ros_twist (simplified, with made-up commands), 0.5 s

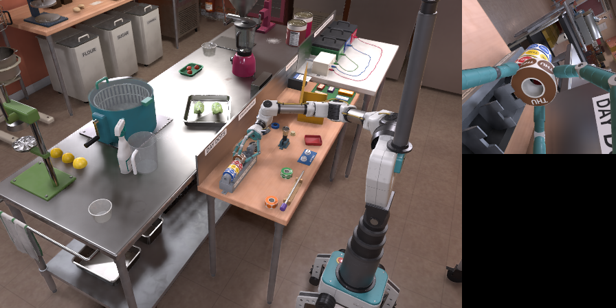R 678 -8 113, -1 97 -26, 87 14 48, 53, tips 0 -35 199, 23 13 199, -32 19 199. Base. Camera -4 1309 1318, 38 -68 -63, -87 -49 1

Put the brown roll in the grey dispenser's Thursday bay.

twist: {linear: {x: -0.001, y: 0.001, z: -0.032}, angular: {x: 0.00, y: 0.00, z: 0.00}}
gripper: {position: 0.040}
thumb: {thumb_x: 0.000, thumb_y: -0.027, thumb_z: 0.005}
index: {index_x: 0.032, index_y: 0.018, index_z: 0.010}
middle: {middle_x: -0.039, middle_y: 0.023, middle_z: 0.010}
cmd_vel: {linear: {x: 0.000, y: 0.000}, angular: {z: 0.000}}
